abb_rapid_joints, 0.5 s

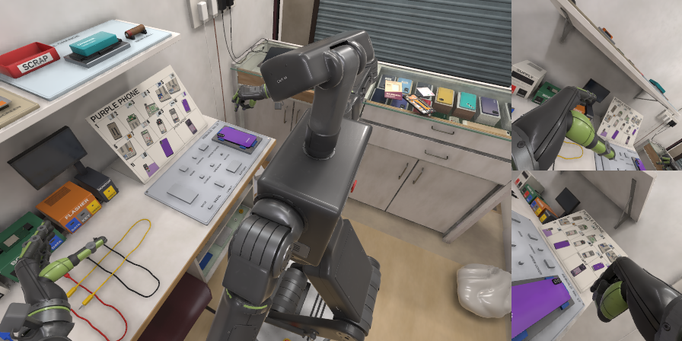R joints 77 96 -96 114 165 -7 -94, 468 -365 121, 55 17 -82, 67 49 56, 0, tips 21 44 80, 18 48 125, 6 43 74, -10 40 66, -22 39 60. L joints -6 47 51 115 109 -68 45, 385 374 309, 29 -94 -18, -95 -28 -11, 96, tips 15 12 123, 21 -106 124, 4 -106 125, -13 -107 122, -28 -104 102. Torso joints 445. Base. Camera -57 413 773, 33 -58 -75, -88 -48 -1
T_ROB_R: MoveAbsJ [77.3,95.6,-96.2,114.2,165.0,-7.2,-94.0], vmax, fine, tool0;
T_ROB_R: g_MoveTo 0.0;
T_ROB_R: Set_thumb [21.2,44.2,80.2];
T_ROB_R: Set_index [17.5,48.1,124.7];
T_ROB_R: Set_middle [6.1,43.4,74.1];
T_ROB_R: Set_ring [-9.6,39.8,66.2];
T_ROB_R: Set_little [-22.2,38.6,60.0];
T_ROB_L: MoveAbsJ [-5.6,47.1,50.6,114.5,109.0,-68.2,44.7], vmax, fine, tool0;
T_ROB_L: g_MoveTo 96.0;
T_ROB_L: Set_thumb [15.0,12.0,123.1];
T_ROB_L: Set_index [21.1,-105.7,124.2];
T_ROB_L: Set_middle [4.0,-106.2,125.3];
T_ROB_L: Set_ring [-12.6,-106.9,121.5];
T_ROB_L: Set_little [-28.2,-104.4,102.2];
Set_torso [444.8];
Set_base [0.0,0.0,0.0];

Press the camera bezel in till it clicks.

T_ROB_R: MoveAbsJ [99.8,101.9,-119.9,123.8,159.6,12.7,-88.1], vmax, fine, tool0;
T_ROB_R: Set_thumb [21.2,44.3,80.0];
T_ROB_R: Set_index [17.5,48.1,124.9];
T_ROB_R: Set_middle [5.7,44.0,74.0];
T_ROB_R: Set_ring [-9.5,39.6,66.8];
T_ROB_R: Set_little [-21.9,38.2,60.5];
T_ROB_L: MoveAbsJ [-5.6,47.1,50.6,114.5,109.0,-68.2,44.6], vmax, fine, tool0;
T_ROB_L: Set_thumb [15.0,11.9,123.1];
